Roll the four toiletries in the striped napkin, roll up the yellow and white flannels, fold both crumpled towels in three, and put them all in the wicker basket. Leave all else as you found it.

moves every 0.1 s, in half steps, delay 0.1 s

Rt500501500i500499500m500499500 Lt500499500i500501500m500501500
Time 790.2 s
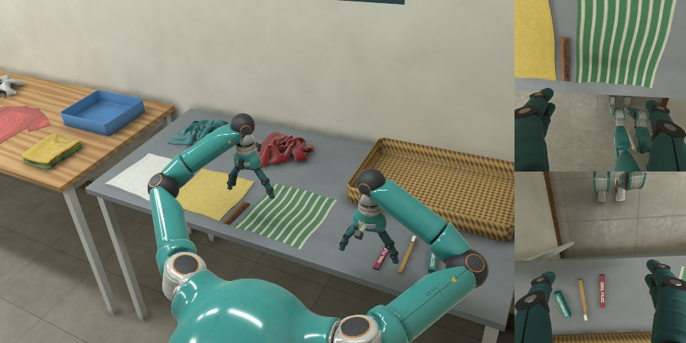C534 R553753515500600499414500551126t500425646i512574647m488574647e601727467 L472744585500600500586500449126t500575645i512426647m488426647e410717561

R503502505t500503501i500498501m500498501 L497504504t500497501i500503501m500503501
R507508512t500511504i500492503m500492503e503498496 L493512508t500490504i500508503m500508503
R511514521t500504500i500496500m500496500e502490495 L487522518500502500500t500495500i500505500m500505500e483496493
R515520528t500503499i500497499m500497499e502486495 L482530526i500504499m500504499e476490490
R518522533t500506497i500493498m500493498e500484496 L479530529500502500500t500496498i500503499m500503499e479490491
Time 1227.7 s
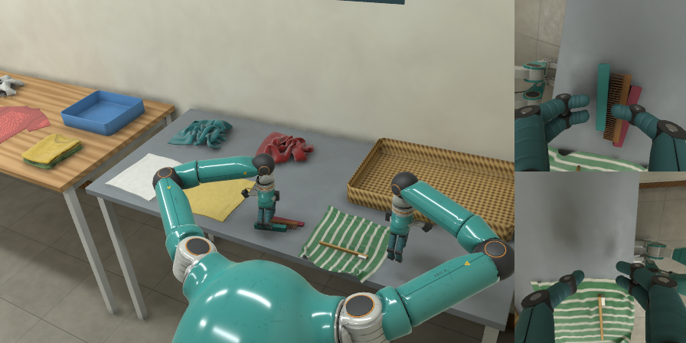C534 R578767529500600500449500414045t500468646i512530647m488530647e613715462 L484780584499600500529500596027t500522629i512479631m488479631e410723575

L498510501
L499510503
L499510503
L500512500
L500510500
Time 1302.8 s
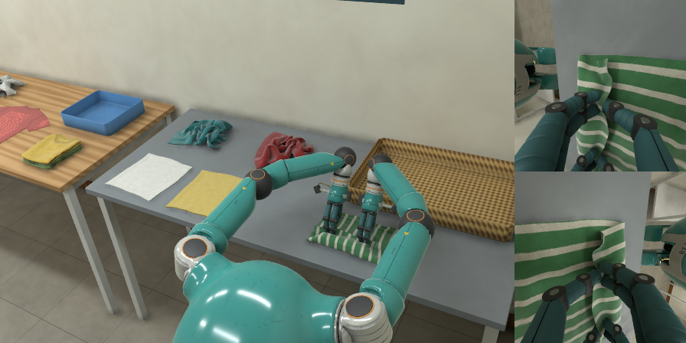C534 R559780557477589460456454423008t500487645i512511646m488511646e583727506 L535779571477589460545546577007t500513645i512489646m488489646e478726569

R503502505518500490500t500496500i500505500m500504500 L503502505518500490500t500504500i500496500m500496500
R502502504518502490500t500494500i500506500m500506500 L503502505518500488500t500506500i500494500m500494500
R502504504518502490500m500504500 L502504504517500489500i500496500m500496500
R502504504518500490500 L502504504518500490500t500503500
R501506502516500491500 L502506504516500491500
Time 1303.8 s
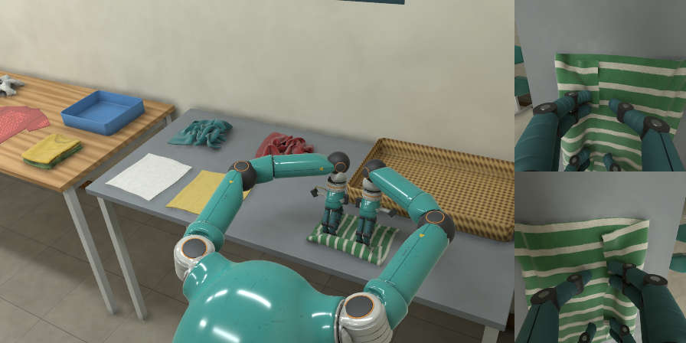C534 R560782559489598482451479415023t500479645i512519646m488520646e592722498 L536782573489598482549521584023t500521645i512480646m488480646e468721573

hold
hold
hold
hold
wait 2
R502496499502500499500t500499500i500501500m500501500 L498496501502500499500t500501500i500499500m500499500
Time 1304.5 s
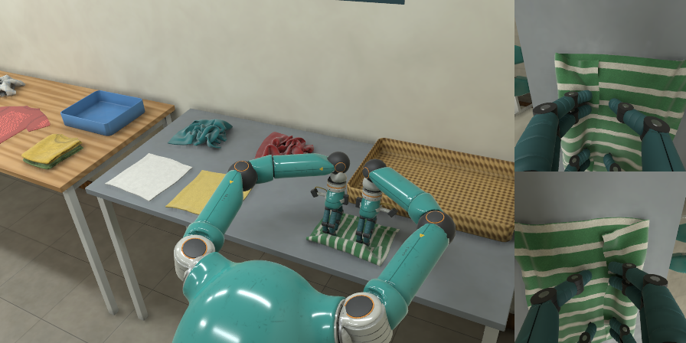C534 R560782559489598482451479415023t500479645i512519646m488520646e592722498 L536782573489598482549521584024t500521645i512480646m488480646e468721573

R504490500503500496500t500498500i500503500m500502500 L499490503504500498500t500502500i500497500m500498500
R507482501504500495500 L498482505505500497500
R510480501507500496500t500497500i500504500m500503500 L500480509507500496500t500503500i500497500m500497500
R513480507507500496500t500497500m500503500 L505480513509500495500i500498500
R516480516509500495500t500495500i500504500m500505500 L509480520508500493500t500504500i500496500m500496500
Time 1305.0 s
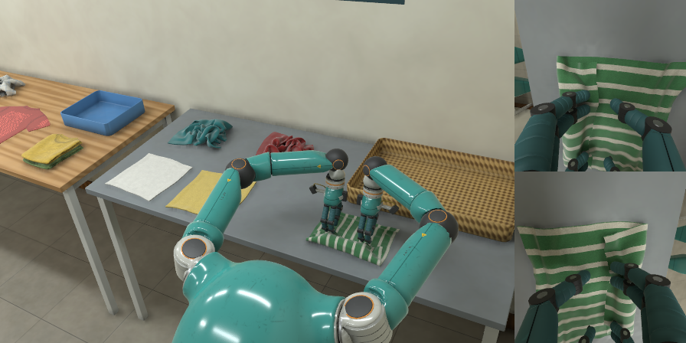C534 R562778560492599487450485414030t500476645i512523646m488523646e593720497 L536777575492599487550515585030t500524645i512477646m488477646e466718573

R521480530511500494500t500495500i500504500m500505500e491482505 L515478533510500493500t500505500i500495500m500495500
R526480540511502492500t500496500i500504500m500504500 L521478543512500493500i500496500
R527484547511500492500t500496500i500505500m500505500 L527484547511500494500t500505500i500495500m500495500
R527494547511500494500t500496500 L527494547511500494500m500496500
R527504547507500496500 L527504545509500495500t500503500i500497500
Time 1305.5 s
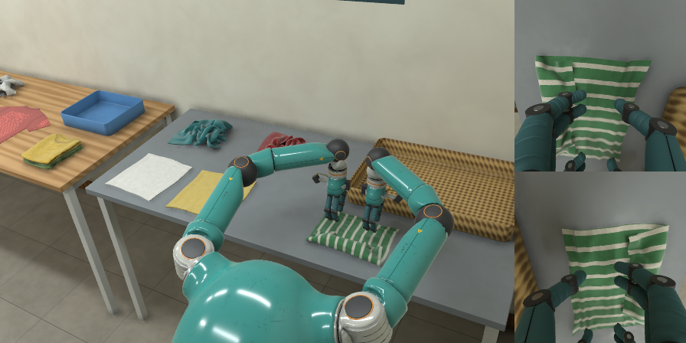C534 R569774571498600497450496414042t500470645i512529646m488529647e589717500 L542773586498600496550504586042t500530646i512471646m488471647e470716571

R525512541505500497500 L523512542507500496500
R518514533505500497500 L518516533
R512512523 L512512523504500498500
R507506512 L507506510
R502502504 L502502504
